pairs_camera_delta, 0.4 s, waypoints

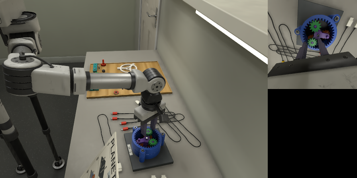R 56 155 740, -2 81 59, -78 36 -51, 36. Base. Camera 641, 2 -81 -59

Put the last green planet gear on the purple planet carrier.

position x=-7 y=-18 z=+2 rotation rx=+0.0 ry=-0.4 rz=-0.3 | base forward=+0 left=+0 turn_left=+0.0
